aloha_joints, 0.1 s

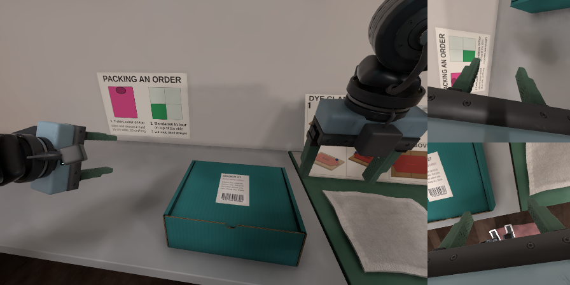R joints 153 42 -84 104 -80 103 72, 518 -203 218, 27 -4 -96, -15 -99 0, 90. L joints 148 64 -98 122 53 -47 -32, 618 230 201, 86 -31 -40, -37 14 -92, 60. Torso joints 257. Base. Head 0 24. Camera 251 0 391, 91 0 -41, 0 -100 0
[2.575, 1.114, -1.712, 2.129, 0.917, -0.819, -0.566, 0.55, 2.669, 0.730, -1.473, 1.821, -1.389, 1.792, 1.255, 0.82, 0.257, 0.000, 0.000, 0.000, 0.000, 0.419]

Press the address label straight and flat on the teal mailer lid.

[2.575, 1.114, -1.712, 2.129, 0.917, -0.820, -0.566, 0.55, 2.685, 0.780, -1.458, 1.851, -1.370, 1.821, 1.238, 0.82, 0.257, 0.000, 0.000, 0.000, 0.000, 0.420]
